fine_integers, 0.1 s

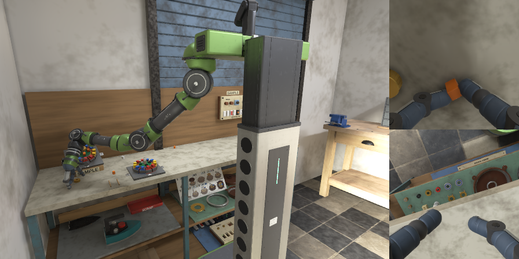R 267 -477 99, 0 0 -100, 24 97 0, 66, tips 0 -21 146, 12 104 128, -12 21 147. L 421 758 20, 0 14 -99, -89 46 6, 52, tips 0 13 146, 12 -103 129, -12 -9 143. Base. Camera -701 689 519, 85 -48 -23, -50 -87 -1
26721,-47749,9931,3852,31150,56,6643,0,-2122,14564,1152,10368,12813,-1151,2095,14698,42093,75828,1953,-15828,26174,1866,5156,0,1255,14646,1151,-10294,12886,-1152,-926,14321,0,0,0

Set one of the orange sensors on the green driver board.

26720,-47737,9938,3852,31151,82,6579,0,-2137,14581,1152,10403,12837,-1151,2087,14703,42077,75836,2836,-15829,26175,1865,3675,0,704,14475,1151,-10600,12589,-1151,-283,14032,-14,16,3
